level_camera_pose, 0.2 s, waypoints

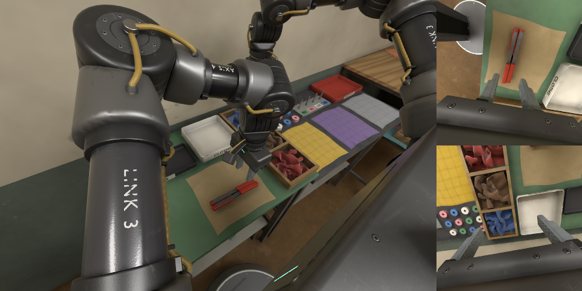R 139 380 603, 0 100 0, -80 0 -60, 110. L 100 473 334, 0 100 0, -53 0 85, 41. Base. Camera 615, 3 74 67, 100 -5 0
R535595401500600500420500440110 L525618334500600500447500585041 B500500500

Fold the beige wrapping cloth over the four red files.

L525618333500600500448500585041 B460500500
